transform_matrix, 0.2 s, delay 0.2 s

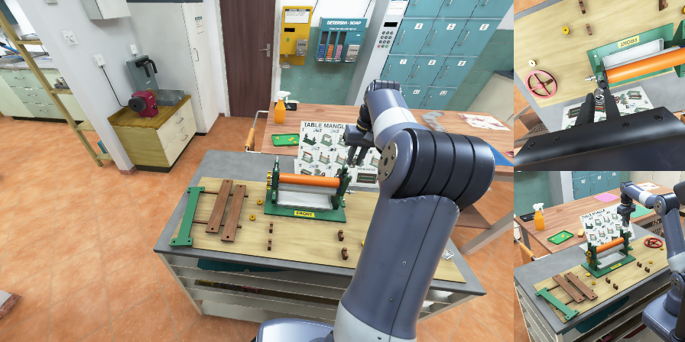R 587 -91 250, 1 0 -100, -1 100 0, 19. Base. Camera 25 165 662, 75 10 -66, 14 -99 0
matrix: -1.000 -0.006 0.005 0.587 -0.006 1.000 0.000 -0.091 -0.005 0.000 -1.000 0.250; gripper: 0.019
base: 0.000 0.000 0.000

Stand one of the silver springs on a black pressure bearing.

matrix: -1.000 -0.006 0.005 0.589 -0.006 1.000 0.004 -0.082 -0.005 0.004 -1.000 0.234; gripper: 0.010
